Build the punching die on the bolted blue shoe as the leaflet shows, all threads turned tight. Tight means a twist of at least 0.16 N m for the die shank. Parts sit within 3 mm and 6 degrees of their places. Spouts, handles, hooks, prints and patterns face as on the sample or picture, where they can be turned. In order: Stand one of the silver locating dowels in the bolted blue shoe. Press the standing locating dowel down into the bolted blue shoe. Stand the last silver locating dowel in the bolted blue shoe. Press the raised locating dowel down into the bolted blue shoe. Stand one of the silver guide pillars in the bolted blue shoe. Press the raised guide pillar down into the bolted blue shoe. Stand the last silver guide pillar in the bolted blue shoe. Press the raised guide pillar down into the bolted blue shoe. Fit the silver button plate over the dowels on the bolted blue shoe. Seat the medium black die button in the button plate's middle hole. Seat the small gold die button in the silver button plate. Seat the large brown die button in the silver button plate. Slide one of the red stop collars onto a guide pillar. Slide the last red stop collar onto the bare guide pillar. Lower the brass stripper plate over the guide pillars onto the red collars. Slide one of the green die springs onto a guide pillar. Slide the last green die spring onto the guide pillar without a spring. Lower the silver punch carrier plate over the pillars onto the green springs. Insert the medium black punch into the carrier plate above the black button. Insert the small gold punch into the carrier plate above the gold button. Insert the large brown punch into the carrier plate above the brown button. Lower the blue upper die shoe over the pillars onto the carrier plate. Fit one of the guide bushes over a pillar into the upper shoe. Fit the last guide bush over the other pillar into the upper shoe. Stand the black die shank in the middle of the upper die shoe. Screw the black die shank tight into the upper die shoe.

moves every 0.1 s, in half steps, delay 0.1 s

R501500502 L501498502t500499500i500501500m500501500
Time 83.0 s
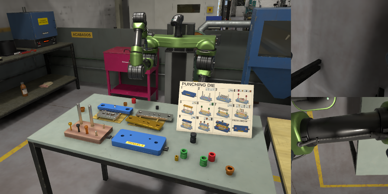C524 R493577640500600500473500404126t500425646i512574647m488574647e482601594 L544737543476588458521547586126t500575645i512426647m488426647e594692627

L502510504t500491500i500509500m500509500
L505526509t500488500i500512500m500512500
L507548519502506499500t500489500i500511500m500511500
L512564532505518497500t500489500i500511500m500511500
R502498504 L517574547506530495500t500489500i500511500m500511500
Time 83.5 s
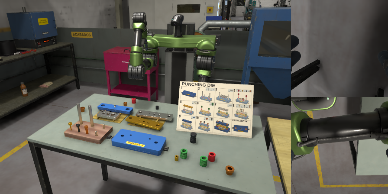C524 R493577640500600500473500404126t500425646i512574647m488574647e482601595 L544742545476588459523546586107t500563646i512439647m488439647e594693628

L525580563506540495500t500489500i500511500m500511500
L535578579508544494500t500489500i500511500m500511500
L545574589508546494500t500489500i500511500m500511500
L556564597509546491500t500489500i500511500m500511500
L562554601508546489500t500496500i500503500m500503500
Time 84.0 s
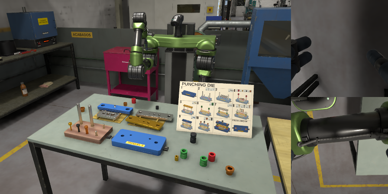C524 R494576640500600500473500404126t500425646i512574647m488574647e482601594 L551757559469591472548540578073t500546646i512455647m488455647e599695636

L568542604508546489500t500484498i500512499m500512499
L575532603507546487500t500496499i500503499m500503499
L581522603507546487500t500485497i500513498m500513498
L585512598504546487500t500505500i500498500m500498500
L588502594504546487500
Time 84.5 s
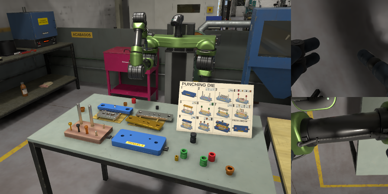C524 R494576640500600500473500404126t500425646i512574647m488574647e482601594 L565765580470594487574532559047t500531644i512467646m488467646e607698652

L591494591504546485500
L594482585504546485500t500503501
L595472577503546483500
L594460567503546483500
L594450558501546484500
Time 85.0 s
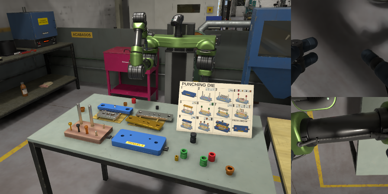C524 R494576640500600500473500404126t500425646i512574647m488574647e482601594 L585763598477597498592522532060t500539646i512462646m488462646e616697670

L590438544500544482500
L586428533498544483500
L580418516497544481500
L573410503495546482500
L564408490495544482500
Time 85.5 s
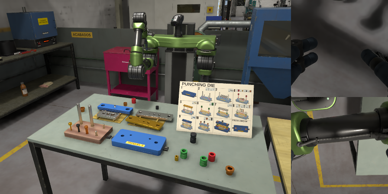C524 R494576640500600500473500404126t500425646i512574647m488574647e482601594 L603749605489599502599511501060t500539646i512462646m488462646e619694684

L553410480495540485500
L539422476495534487500
L529438477495526489500
L518458482496518493500
hold
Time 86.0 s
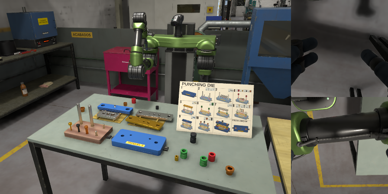C524 R494576640500600500473500404126t500425646i512574647m488574647e482601594 L612733601499600501597502476060t500539646i512462646m488462646e618693687

hold
hold
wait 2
R501496502 L501494502
R501490502e500492500 L501488502e500490500
R501480502e500482500 L501480502e500480500
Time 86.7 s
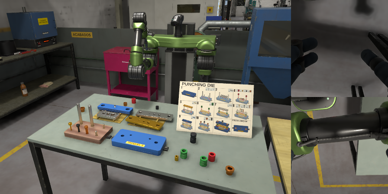C524 R494576640500600500473500404126t500425646i512574647m488574647e482601594 L613731600500600500596500473060t500539646i512462646m488462646e617693687

R499470503e500472500 L501472502e502470499
R499464503e500466500 L499464503e502462499
R499456503e500458500 L498456501e501454497
R501448502e500450500 L500446500e501448497
R501440502e500440500 L500438500e501446497
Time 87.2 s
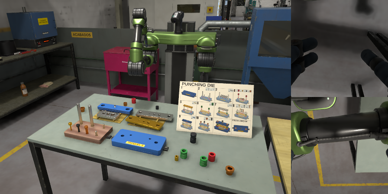C524 R493569640500600500473500404126t500425646i512574647m488574647e482595595 L613724600500600500596500473060t500539646i512462646m488462646e617687687

R501432502e500434500 L501432502e500446496
R502432504e500434500 L501434502e500446496
R500438504e500440500 L501440502e501446497
R500444504e500446500 L501444502e499446498
R499446503e500448500 L501446502e499446498
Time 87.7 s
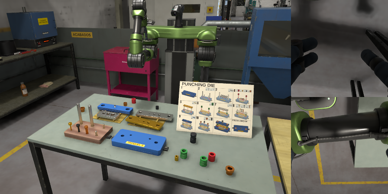C524 R494556640500600500473500404126t500425646i512574647m488574647e482582595 L613711600500600500596500473060t500539646i512462646m488462646e617676686

R501446502e500448500 L501446502e501446497
R501444502e500446500 L500444500e501446497
R501446502e500448500 L500446500e502446499
R501444502e500446500 L498444501e501446497
R499446503e500448500 L499446503e502446499
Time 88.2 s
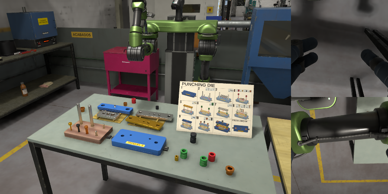C524 R494545640500600500473500404126t500425646i512574647m488574647e482571595 L613700600500600500596500473060t500539646i512462646m488462646e617665686

R500446504e500448500 L501446502e500446500
R500444504e500446500 L501444502e500446500
R502444504e500446500 L501444502e499446498
R501446502e500448500 L501446502e502446499
R501448502e500450500 L501446502e500446500
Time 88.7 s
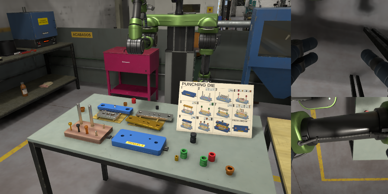C524 R494534640500600500473500404126t500425646i512574647m488574647e482560595 L613689600500600500596500473060t500539646i512462646m488462646e617654686

R501444502e500446500 L501444502e501446497
R499444503e500446500 L501444502e501446497
R500444504e500446500 L499444503e501446497
R500446504e500448500 L499446503e501446497
R502444504e500446500 L499444503e501446497
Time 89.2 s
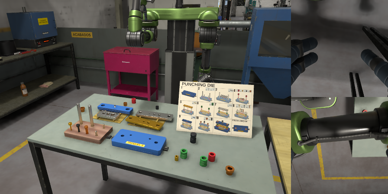C524 R494523640500600500473500404126t500425646i512574647m488574647e482549595 L613677600500600500596500473060t500539646i512462646m488462646e617642686

R501446502e500448500 L501446502e499446498
R501448502e500450500 L500446500e499446498
R501446502e500448500 L500446500e499446498
R499444503e500446500 L501444502e499446498
R499446503e500448500 L501446502e500446500
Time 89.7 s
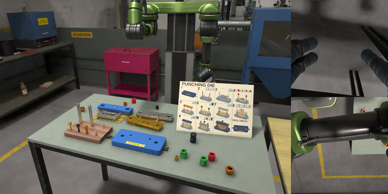C524 R494513640500600500473500404126t500425646i512574647m488574647e482538595 L613667600500600500596500473060t500539646i512462646m488462646e617631686

R500444504e500446500 L501444502e499446498
R502444504e500446500 L501444502e501446497
R502444504e500446500 L501446502e501446497
R501446502e500448500 L501446502e501446497
R499446503e500448500 L501446502e501446497
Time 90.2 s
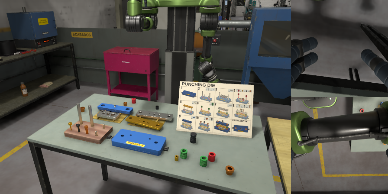C524 R494500640500600500473500404126t500425646i512574647m488574647e482526595 L613655600500600500596500473060t500539646i512462646m488462646e617620686

R499444503e500446500 L499444503e501446497
R500444504e500446500 L499444503e501446497
R502446504e500448500 L499444503e501446497
R502448504e500450500 L501446502e499446498
R502450504e500452500 L501450502e500446500
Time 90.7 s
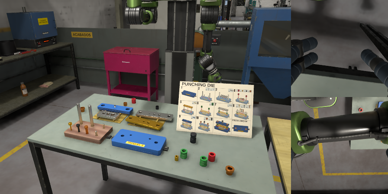C524 R494489640500600500473500404126t500425646i512574647m488574647e482515595 L613644600500600500596500473060t500539646i512462646m488462646e617609686

R499456503e500458500 L501456502e501446502
R499464503e500466500 L501464502e501454502
R499474503 L501474502e500466500
R501482502 L501482502e500480500
R502490504
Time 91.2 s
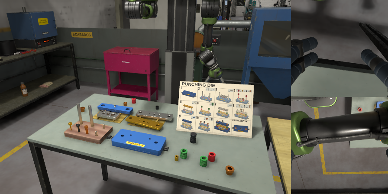C524 R493482640500600500473500404126t500425646i512574647m488574647e482507594 L613636600500600500596500473060t500539646i512462646m488462646e617599687

hold
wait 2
L499498503 E502505
E510525
E522552
E530571
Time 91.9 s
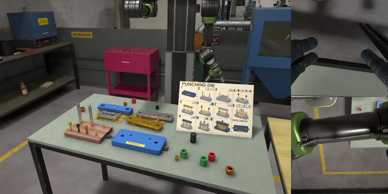C524 R494481640500600500473500404126t500425646i512574647m488574647e482506594 L613636600500600500596500473060t500539646i512462646m488462646e617597687

E530571
E520549
hold
hold
hold
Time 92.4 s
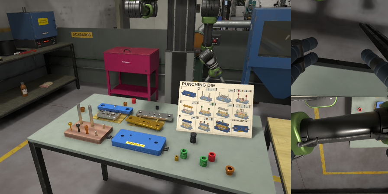C524 R494481640500600500473500404126t500425646i512574647m488574647e482506594 L613636600500600500596500473060t500539646i512462646m488462646e617597687

hold
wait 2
R503490501503506490500t500504500i500496500m500496500 L494484494502502499500t500496500i500504500m500504500
R504482499504512482500t500512500i500488500m500488500 L487470486502504499500t500488500i500512500m500512500
R504478492507520472500 L476454474505510496500t500488500
R499482485508526468500t500511499i500490499m500490499 L469446464509516495500t500496499i500503500m500503500
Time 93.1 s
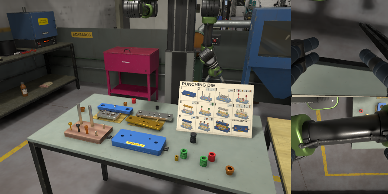C524 R494480640502600501471502404126t500428646i512571647m488571647e479505595 L613635600500600501596500473056t500537646i512464646m488464646e617598685

R495496479507530464500t500511499i500490499m500490499 L462444458508522491500t500486496i500511498m500511498
R491510473502532463500t500511500i500489500m500489500 L460442457507526489500t500496499i500502500m500502500
R490528470501534466500t500512500i500488500m500488500 L457444455502530487500t500487497i500510498m500510498
R488542466499536466500t500513500i500487500m500487500 L458444457501534485500t500504502i500499501m500499501
R490554463498536469500t500512500i500488500m500488500 L457444455499536484500
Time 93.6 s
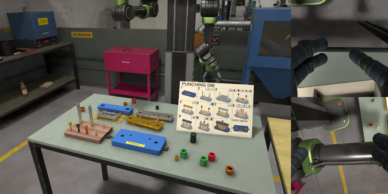C524 R494480635528596502454515413086t500448645i512551647m488551647e462512602 L605623591507600505591496458027t500521644i512477646m488477646e615602670

R489564461498538469500t500512500i500488500m500488500 L457444453500534481500
R488568460497538472500t500512500i500488500m500488500 L456442452499534479500
R486572460499538471500t500512500i500488500m500488500 L454442450503532478500
R486572460497538472500t500511500i500489500m500489500 L453442448504530475500
R486572460499538471500t500508498i500494499m500494499 L452442447508528474500
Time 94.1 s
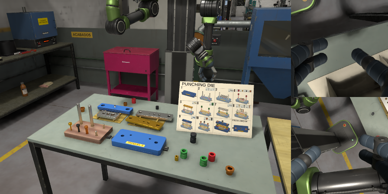C524 R492492626547588491437527427049t500467646i512533647m488533647e450534613 L596611581521598502576485437033t500526645i512476646m488476647e609603655

R486572460497540472500t500503500i500498500m500498500 L449440443510526473500
R489572461499540471500t500506499i500495499m500495499 L448438442512524473500
R489572461499540471500t500515495i500488497m500488497 L446436440514522474500
R489572461499538471500t500502500i500498500m500498500 L445436438516522473500
R489574461497538473500t500495502i500502501m500502501 L445434436520520472500
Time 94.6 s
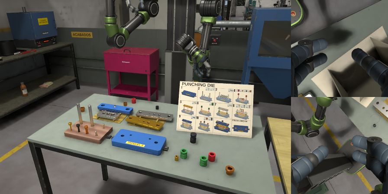C524 R489507617560576475426541446027t500479644i512523645m488523645e448557628 L586599569540592503560477423033t500526646i512476647m488476647e596600638

R491574461497538473500 L444434435522518471500
R491574461497540473500 L443432433523516473500
R491572461499540471500 L443432433523514475500
R491574461499540473500 L443432433523514475500
R491574461499540473500 L441432431524512477500
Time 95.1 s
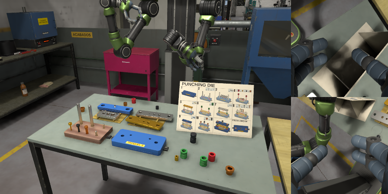C524 R486522608565563457424555466033t500475646i512524646m488524646e457579644 L574585555558581511545479413033t500526646i512476647m488476647e580591621

R493574460499540473500 L441434431521508480500
R493574462499540473500 L441434431515504482500
R493576462499540473500 L443434431515500482500
R493576462500540475500 L443434431517500482500
R494578464500540475500 L443436433519504481500
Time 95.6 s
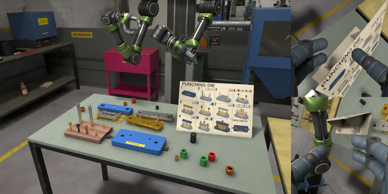C524 R484538599561550439430570487033t500474646i512524646m488524646e473594661 L562571541570569519538486409033t500526646i512476647m488476647e566574605

R494578464500542475500 L442440435516508480500
R495578466500542475500 L446446440516514478500
R495578466500542475500 L452452445514516478500
R497578467500542477500 L459462453514518480500
R497578467500542477500 L467470460512516485500
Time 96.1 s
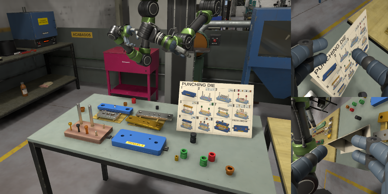C524 R482553590549539422443582505033t500474646i512524646m488524646e494602678 L550559527581554523531493405033t500526646i512476647m488476647e554553594

R499572471502538480500 L475482470509512490500
R499562477502532482500 L482490479506508494500
R501540485502522489500 L489496487
hold
R502506499
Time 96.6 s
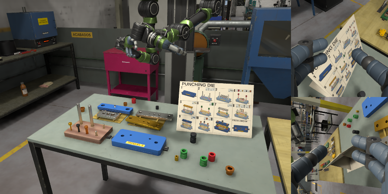C524 R480567584534534412459589519033t500474646i512524646m488524646e508602692 L544555520587545519523497403033t500526646i512476647m488476647e549539590

hold
hold
hold
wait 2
R505496502 L508498506
R506496504
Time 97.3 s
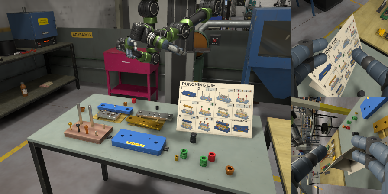C524 R480568584532534412460589520033t500474646i512524646m488524646e509602693 L543555520587545519523497403033t500526646i512476647m488476647e549538590

L508498506
hold
L506498504
hold
hold
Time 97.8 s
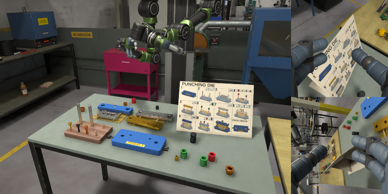C524 R480568584532534412460589520033t500474646i512524646m488524646e510602693 L544555520587545519523497403033t500526646i512476647m488476647e550540591

R503516490498510494500 L494504508501498502500
R502538482500520487500 L486510515500496506500
R502560476501532483500 L477522525499496511500
R502572474504540480500 L472530531497496516500
R502578474506544479500 L470542536494496521500
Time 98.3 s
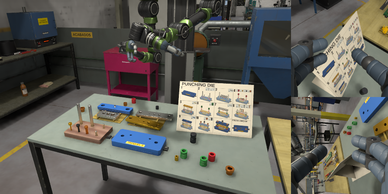C524 R480574581524532409469592524033t500474646i512524646m488524646e513602697 L541558522585548521525498403033t500526646i512476647m488476647e549538591

R500578475507544478500 L466550537493494523500
R502578480509544478500 L463560540493494528500
R501576485509544478500 L459566541491494530500
R503574490514544478500 L460570543492494532500
R502570493516544478500 L460570543492494532500
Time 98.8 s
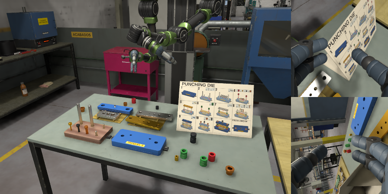C524 R479590576501535406493593535033t500474646i512524646m488524646e516599710 L533570530574564521529498404033t500526646i512476647m488476647e548544595

R501562497520542478500 L460570543491494530500
R503558501525540479500 L460572543491492530500
R501550510528536478500 L459572541489492531500
R502544518528536478500 L459572541490492533500
R501538529531534479500 L459574541489494531500
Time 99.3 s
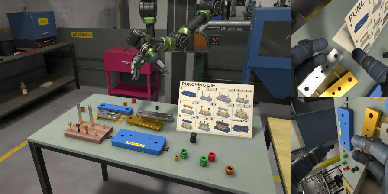C524 R478603576482550416519586547033t500474646i512524646m488524646e510598715 L523585538557580519534498406033t500526646i512476647m488476647e549554601

R501532534533532478500 L462574543489494531500
R498528539535528478500 L464574542489494531500
R498526539537526477500 L464574542489494531500
R496524539538526476500 L463574540489494531500
R496522537538526476500 L463574540488494532500
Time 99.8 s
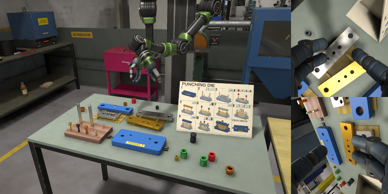C524 R477610583476572435543568559033t500474646i512524646m488524646e506598715 L514601547538591515538499407033t500526646i512476647m488476647e552565608

R494520538538524476500 L463576540488492532500
R494518538538524476500 L463576540488494532500
R493516541538524476500 L465576539489494529500
R493516541538524476500 L466574537489494529500
R491514541538522476500 L469570534490494527500
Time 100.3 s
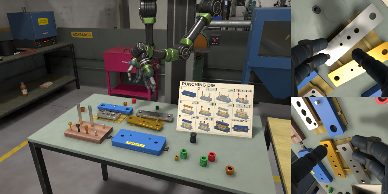C524 R476615591480590460563542565033t500474646i512524646m488524646e505600707 L506617554517598508542500409033t500526646i512476647m488476647e557576616

R491514541538522476500 L474564530489494525500
R491512541538522476500 L479554526490496520500
R491512541538522476500 L484546520493496515500
R492508539535520478500 L489538517495498510500
R495506534532518481500 L491532511
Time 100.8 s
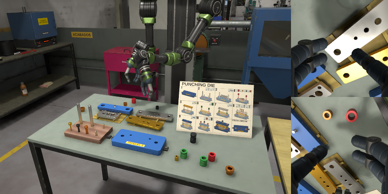C524 R474618600493599488578513561033t500474646i512524646m488524646e505602696 L500629559502600501545500411033t500526646i512476647m488476647e562582623

R495504523521512488500 L496520508
R500502513513506494500
hold
hold
L503498501
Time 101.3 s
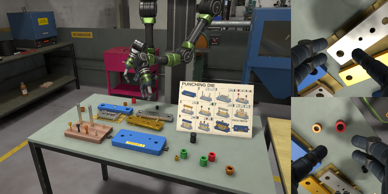C524 R473619604500600500582500557033t500474646i512524646m488524646e504603689 L499633560500600501546500411033t500526646i512476647m488476647e562583624

hold
hold
hold
R500500500 L499498498
hold
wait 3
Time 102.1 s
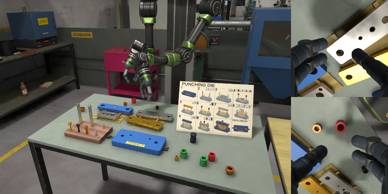C524 R473619604500600500582500557033t500474646i512524646m488524646e504603689 L498633560500600501546501411033t500526646i512476647m488476647e562583624

B502499500
B509494499
B519488499
B529481499
B538475498
B545471497
